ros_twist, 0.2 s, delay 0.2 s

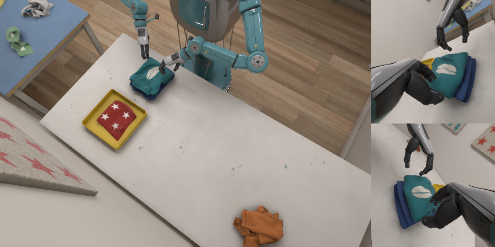R 422 -96 115, 17 13 -98, 77 60 21, 44, tips 15 18 124, 21 76 126, 4 78 125. L 435 70 116, 16 -14 -98, -76 62 -21, 43, tips 15 -18 124, 21 -76 125, 4 -77 125. Base. Camera 911 598 1196, -25 -24 -94, -60 80 -5

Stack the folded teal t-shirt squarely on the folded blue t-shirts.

right_twist: {linear: {x: 0.004, y: 0.019, z: -0.036}, angular: {x: 0.06, y: -0.03, z: -0.49}}
right_gripper: {position: 0.034}
right_thumb: {thumb_x: 0.000, thumb_y: -0.008, thumb_z: -0.001}
right_index: {index_x: 0.000, index_y: 0.001, index_z: -0.001}
right_middle: {middle_x: 0.000, middle_y: 0.001, middle_z: -0.001}
left_twist: {linear: {x: 0.001, y: -0.017, z: -0.038}, angular: {x: -0.05, y: -0.04, z: 0.49}}
left_gripper: {position: 0.034}
left_thumb: {thumb_x: -0.004, thumb_y: 0.007, thumb_z: -0.001}
left_index: {index_x: 0.000, index_y: -0.002, index_z: -0.005}
left_middle: {middle_x: 0.000, middle_y: 0.003, middle_z: -0.005}
cmd_vel: {linear: {x: 0.000, y: 0.000}, angular: {z: 0.00}}
